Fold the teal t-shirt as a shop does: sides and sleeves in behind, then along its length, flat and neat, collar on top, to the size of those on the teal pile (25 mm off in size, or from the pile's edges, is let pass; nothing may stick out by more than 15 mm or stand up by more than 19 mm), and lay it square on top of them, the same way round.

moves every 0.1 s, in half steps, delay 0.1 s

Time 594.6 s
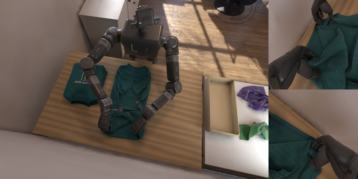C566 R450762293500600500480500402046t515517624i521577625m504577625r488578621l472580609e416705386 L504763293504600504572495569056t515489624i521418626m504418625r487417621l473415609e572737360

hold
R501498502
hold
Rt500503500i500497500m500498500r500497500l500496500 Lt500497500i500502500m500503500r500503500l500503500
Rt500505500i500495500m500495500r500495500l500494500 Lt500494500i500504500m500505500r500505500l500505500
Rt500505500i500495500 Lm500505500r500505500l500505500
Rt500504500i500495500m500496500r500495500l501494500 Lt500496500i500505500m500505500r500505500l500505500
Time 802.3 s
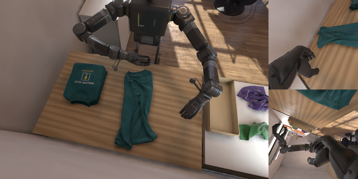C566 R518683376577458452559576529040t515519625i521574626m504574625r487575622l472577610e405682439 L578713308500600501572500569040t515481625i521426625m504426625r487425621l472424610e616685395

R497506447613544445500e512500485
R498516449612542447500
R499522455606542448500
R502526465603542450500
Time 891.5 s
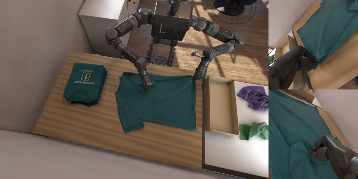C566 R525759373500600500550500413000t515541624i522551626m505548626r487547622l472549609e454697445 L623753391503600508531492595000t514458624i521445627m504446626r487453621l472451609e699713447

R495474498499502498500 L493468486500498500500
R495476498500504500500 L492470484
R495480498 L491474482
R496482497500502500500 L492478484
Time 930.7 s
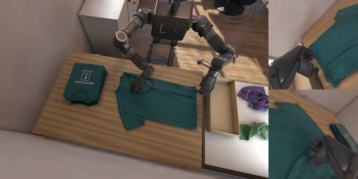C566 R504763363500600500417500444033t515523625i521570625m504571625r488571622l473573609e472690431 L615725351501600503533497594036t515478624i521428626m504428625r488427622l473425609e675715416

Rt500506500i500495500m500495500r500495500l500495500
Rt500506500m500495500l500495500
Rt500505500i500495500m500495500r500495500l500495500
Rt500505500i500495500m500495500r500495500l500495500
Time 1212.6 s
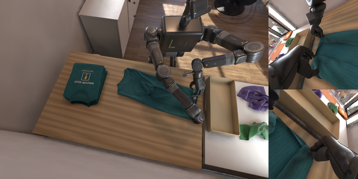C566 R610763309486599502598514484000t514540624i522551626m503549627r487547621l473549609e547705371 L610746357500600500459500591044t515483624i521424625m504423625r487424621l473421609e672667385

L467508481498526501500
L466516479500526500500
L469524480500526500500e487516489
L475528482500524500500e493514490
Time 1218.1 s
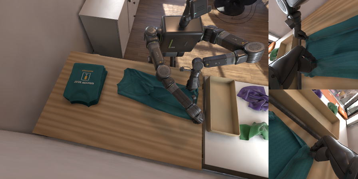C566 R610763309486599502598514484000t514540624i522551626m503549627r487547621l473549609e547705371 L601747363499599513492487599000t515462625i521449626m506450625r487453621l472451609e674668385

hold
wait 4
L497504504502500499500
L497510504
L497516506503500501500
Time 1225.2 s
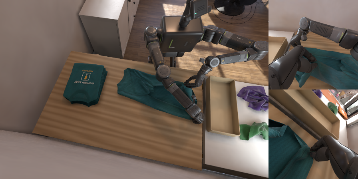C566 R610763309486599502598514484000t514540624i522551626m503549627r487547621l473549609e546705371 L592728361433574503497494600000t515462625i521448626m506450625r487453621l472451609e700682401

hold
hold
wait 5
L500498500501500493500
L502498499500502487500
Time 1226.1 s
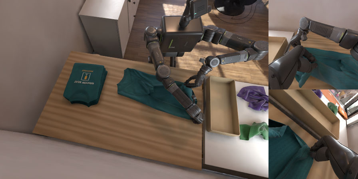C566 R610763309486599502598514484000t514540624i522551626m503549627r487547621l473549609e546705371 L592728361433574503497493600000t515462625i521448626m506450625r487453621l472451609e700682401

L504498498501502484500
L505500497501502481500
L505500497502502478500
L506502499503502476500
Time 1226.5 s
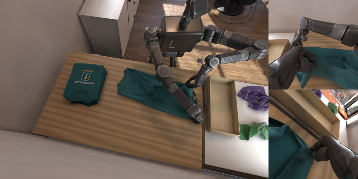C566 R610763309486599502598514484000t514540624i522551626m503549627r487547621l473549609e546705371 L594729360445583505498493600000t515462625i521448626m506450625r487453621l472451609e697677399

L507504496501504472500e473464487
L505504497501504472500
L505506497499502473500
L505510497499502473500
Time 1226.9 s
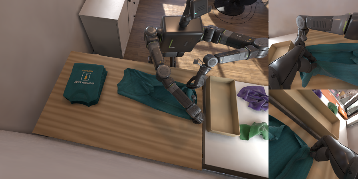C566 R610763309486599502598514484000t514540624i522551626m503549627r487547621l473549609e546705371 L596730360460592507499492600000t515462625i521448626m506450625r487453621l472451609e692671397

L505510497499502473500
L505510497500502475500
L504512500499502478500
L504512498498502479500
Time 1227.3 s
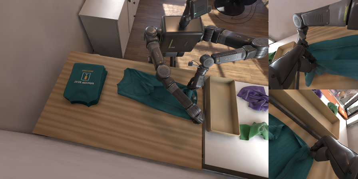C566 R610763309486599502598514484000t514540624i522551626m503549627r487547621l473549609e546705371 L599734359481598507499493600000t515462625i521448626m506450625r487453621l472451609e684666392

L502510499499502480500
L502508499499502485500e475486491
L500504500
L498500501501500497500
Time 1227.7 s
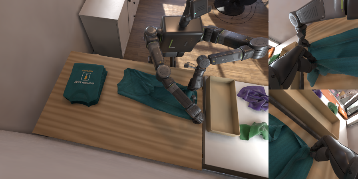C566 R610763309486599502598514484000t514540624i522551626m503549627r487547621l473549609e546705371 L600736358491599506500494600000t515462625i521448626m506450625r487453621l472451609e680664390

hold
hold
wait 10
R494498501 L496498500 B499500501
R487498498500502500500 L492498498500502500500 B498501503
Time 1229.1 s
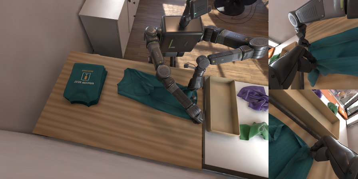C566 R610763309486599502598514484000t514540624i522551626m503549627r487547621l473549609e547705371 L600736358491599507499493600000t515462625i521448626m506450625r487453621l472451609e679663390

R478498493 L484498495 B497502507
R471496488500504500500 L479498491498504501500 B495502510
R463498486500506500500 L473498487498506501500 B494502514
R455498483500506500500 L468496483500508500500 B492503516
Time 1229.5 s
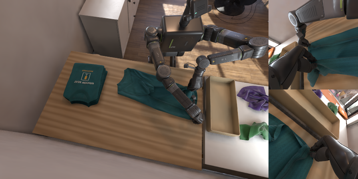C566 R609763308486599502598514484000t514540624i522551626m503549627r487547621l473549609e547705371 L600736358491599507499493600000t515462625i521448626m506450625r487453621l472451609e679664392

R450498479500508500500 L463496481500508500500 B491504518
R448498478500508500500 L461498478500508500500 B491504520
R445496477500508500500e469494494 L459498479500508500500 B490504522
R441498475500508500500e469494494 L457498475500508500500e462500479 B489504522
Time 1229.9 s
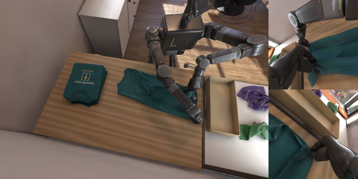C566 R609763309486599502598514484000t514540624i522551626m503549627r487547621l473549609e547706371 L600736358491599507500493600000t515462625i521448626m506450625r487453621l472451609e678665397

R440496473500510500500e473498496 L457498475498508501500e463500481 B489504522
R442496476499510498500e474502493 L458496477497510499500 B490504522
R445500477500508500500e476502497 L459498479500510500500 B491504521
R450500479500508500500 L464498478500508500500 B491504519
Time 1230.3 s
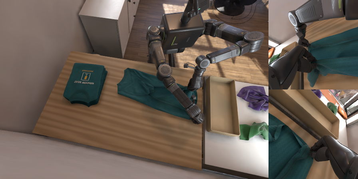C566 R609763309487599502598514484000t514540624i522551626m503549627r487547621l473549609e548705372 L600736358491599507500493600000t515462625i521448626m506450625r487453621l472451609e677665403

R457500480500506500500 L470500482498506501500 B492504517
R465498485500504500500 L475498486498504501500 B493503514
R469496489500504500500 L478496489500504500500 B495502511
R477498492500504500500 L485498492500504500500 B496501508
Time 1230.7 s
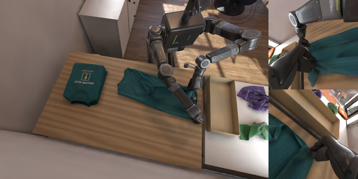C566 R610763309486599503598514484000t514540624i522551626m503549627r487547621l473549609e551705373 L600736358491599507499493600000t515462625i521448626m506450625r487453621l472451609e675666409

R486498496 L489498497 B498501505
hold
hold
hold
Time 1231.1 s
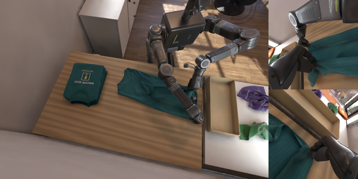C566 R609763309486599503598514484000t514540624i522551626m503549627r487547621l473549609e551705373 L600736358491599507499493600000t515462625i521448626m506450625r487453621l472451609e675667410

L499498503
hold
hold
hold
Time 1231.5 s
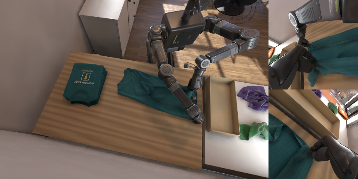C566 R609763309486599503598514484000t514540624i522551626m503549627r487547621l473549609e551705373 L600736358491599507499493600000t515462625i521448626m506450625r487453621l472451609e675667410

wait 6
L501498511501500497500
L503500519
L502502526500498496500
L504504529502498495500
L502506533501498493500
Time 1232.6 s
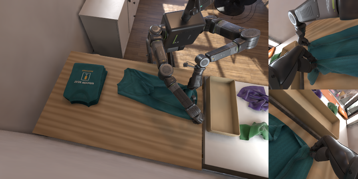C566 R609763309486599503598514484000t514540624i522551626m503549627r487547621l473549609e551705373 L600736361493600507499493600000t515462625i521448626m506450625r487453621l472451609e675666410

L503508535501496493500
L501510536502496492500
L502510538502496492500
L500512538502496495500e487488500
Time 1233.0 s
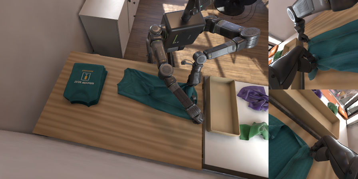C566 R609763309486599503598514484000t514540624i522551626m503549627r487547621l473549609e551705373 L601739368498600508496492600000t515462625i521448626m506450625r487453621l472451609e674664410

L499516541502496495500e487494498
L497518542502494495500e488498495
L497520542500494496500e483500493
L496520540500494496500
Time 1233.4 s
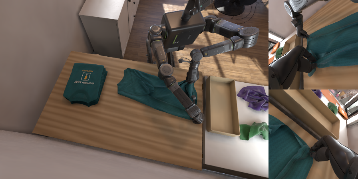C566 R609763309486599503598514484000t514540624i522551626m503549627r487547621l473549609e551705373 L601742377502600509492491599000t515462625i521448626m506450625r487453621l472451609e671663410

L496522539501494497500
L496526539501494497500
R499498503 L499526537501492497500
L497526533500492500500
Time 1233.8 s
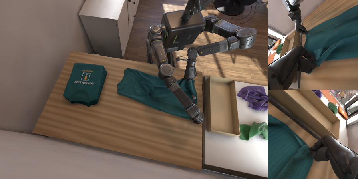C566 R609763309486599503598514484000t514540624i522551626m503549627r487547621l473549609e551705373 L600748386504599509486492599000t515462625i521448626m506450625r487453621l472451609e666664408

L497526529500494500500
L498526526501494502500
L498526526499494503500
L500524521499496503500e494512492
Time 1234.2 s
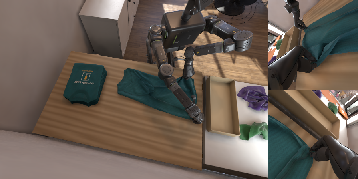C566 R609763309487599503598514484000t514540624i522551626m503549627r487547621l473549609e551705373 L600754392503600509481491598000t515462625i521448626m506450625r487453621l472451609e663668405

L500522518500496504500e493512495
L499518516499496507500
L500516513498496505500
L499508507
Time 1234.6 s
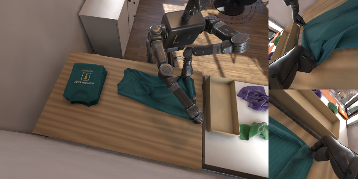C566 R609763309487599503598514484000t514540624i522551626m503549627r487547621l473549609e551705373 L599759395499600509479491597000t515462625i521448626m506450625r487453621l472451609e662670404

hold
hold
L501498502
hold
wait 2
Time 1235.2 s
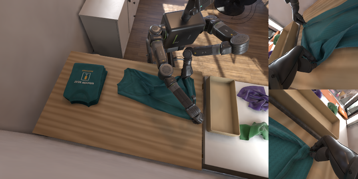C566 R609763309486599503598514484000t514540624i522551626m503549627r487547621l473549609e551705373 L599760395498600508478491597000t515462625i521448626m506450625r487453621l472451609e662671404

L504500503
hold
L501498502
hold
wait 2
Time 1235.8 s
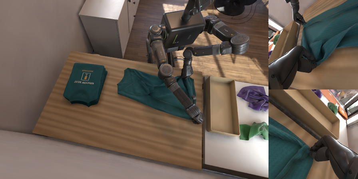C566 R609763309486599503598514484000t514540624i522551626m503549627r487547621l473549609e551705373 L600760395498600508478491597000t515462625i521448626m506450625r487453621l472451609e662671404

hold
L500498504t504467483i498519491m499508495r500498501l499499500
L499498507t502485493i499504497m499497498r500491501l498492501
L498496508t501506499i500489499m498485500r499479502l499483501
L498496508t500515500i500484499m499482501r499478501l500480500
L499496507t501519501i500483499m499484500r500486499l501488499
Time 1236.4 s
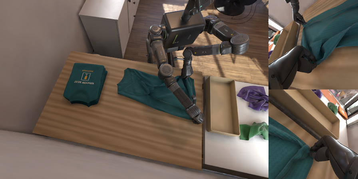C566 R609763309486599503598514484000t514540624i522551626m503549627r487547621l473549609e551705373 L600760396498600508478491597000t515460623i521445626m505445624r487444623l471443610e662671404

L499496507t500512501i500490500m500492500r501496498l501494499
L499496507t500504500i500497500m500498500r501500499l501497499
L499498507
L499498507t500499500
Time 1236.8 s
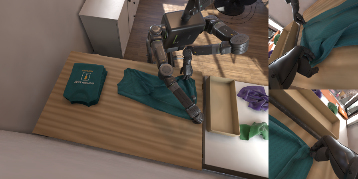C566 R609763309486599503598514484000t514540624i522551626m503549627r487547621l473549609e551705373 L599760397498600508478491597032t515477624i521430625m504430625r487430622l472430609e662671404

L499498507
L499498507
L499498507
hold
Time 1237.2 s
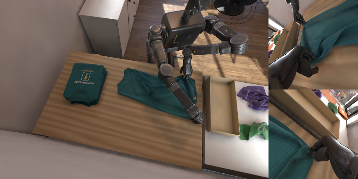C566 R609763309486599503598514484000t514540624i522551626m503549627r487547621l473549609e551705373 L599759399498600508478491597031t515476624i521430625m504431625r487430622l473428609e661671404

hold
hold
L501490502t500507500i500494500m500493500r500493500l500493500
L502480504i500493500r500492500l500492500
L503472505m500494500l500494500
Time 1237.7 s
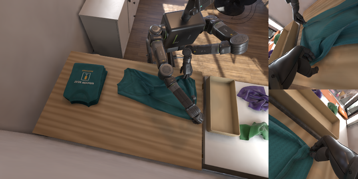C566 R609763309486599503598514484000t514540624i522551626m503549627r487547621l473549609e551705373 L599759399498600508478491597033t515477624i521429625m504429625r487429622l473427609e661671404

L504468507t500503500
L506466506
L506464503500502500500e516472517
L507462501
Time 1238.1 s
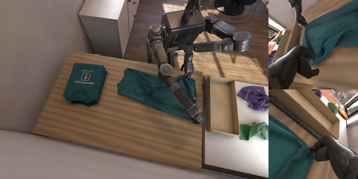C566 R609763309487599503598514484000t514540624i522551626m503549627r487547621l473549609e551705373 L600753400498600508478491597045t515483624i521423625m504423625r487422622l473421609e664667406

L509460500500502500500
L513462500500502500500
L515464499500504500500
L515468499
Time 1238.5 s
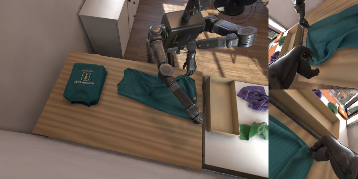C566 R609763309487599503598514484000t514540624i522551626m503549627r487547621l473549609e551705373 L602745399499600508480492598045t515483624i521423625m504423625r487422622l473421609e668661410

L515470499
L513474500500502500500
L511478499
hold
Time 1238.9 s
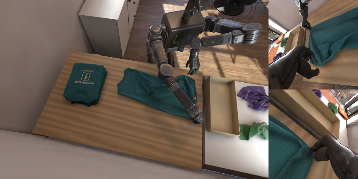C566 R609763309486599503598514484000t514540624i522551626m503549627r487547621l473549609e551705373 L605739399499600508481491598045t515483624i521423625m504423625r487422622l473421609e674658414

L503494501
hold
hold
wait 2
L503506501500502500500t500495500i500505500m500505500r500505500l500506500
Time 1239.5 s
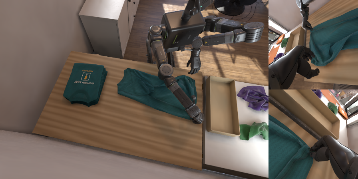C566 R609763309486599503598514484000t514540624i522551626m503549627r487547621l473549609e551705373 L606737399499600509482491598045t515483624i521423625m504423625r487422622l473421609e675658415

L508512498500506500500i500509500
L512516496500508500500t500495500i500504500m500505500r500505500l500506500
L513520495498510501500t500496500i500504500m500505500r500505500l500505500e517514502
L512524496500510500500i500503500m500504500r500505500e518516500
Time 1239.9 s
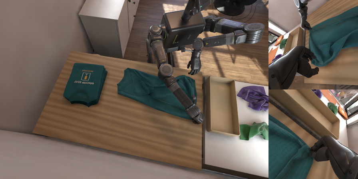C566 R609763309486599503598514484000t514540624i522551626m503549627r487547621l473549609e551705373 L608740398499600509486491599034t515478624i521430625m504429625r487428622l473427609e678660415

L512524498500510500500t500497500m500503500e518520500
L512526496500512500500i500501500e521520500
L513530495500514500500t500490498i500504499m500503499
L510532497500514500500t499500500i500499500m500501500
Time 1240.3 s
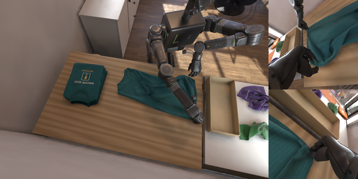C566 R609763309486599503598514484000t514540624i522551626m503549627r487547621l473549609e551705373 L611746397500600509495491599027t515475624i521433625m504432625r487432622l473430609e681663415

L508532498498512501500t500494499i500503500m500502500
L506532499498510501500t500503501i500498501m500499500
L504532498500508500500m500499500
L502530499500506500500
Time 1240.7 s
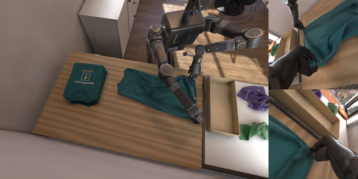C566 R609763309486599503598514484000t514540624i522551626m503549627r487547621l473549609e551705373 L612754396500600508504492600023t515471624i521434625m504434625r487432622l473430609e685669414

L502528499500506500500
L503526501500504500500e497516495
L501524502500504500500
L500520500
